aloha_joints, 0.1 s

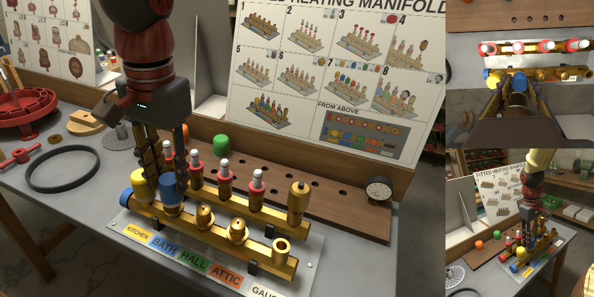R joints 23 0 43 109 0 28 -8, 415 -165 992, 0 0 -100, -27 -96 0, 38. Torso joints 325. Base. Camera 86 -332 1322, 78 17 -60, 21 -98 -2
[0.406, -0.002, 0.750, 1.898, 0.000, 0.492, -0.136, 0.29, 0.325, 0.000, 0.000, 0.000]

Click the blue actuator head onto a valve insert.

[0.407, 0.006, 0.757, 1.895, -0.001, 0.479, -0.136, 0.19, 0.325, 0.000, 0.000, 0.000]
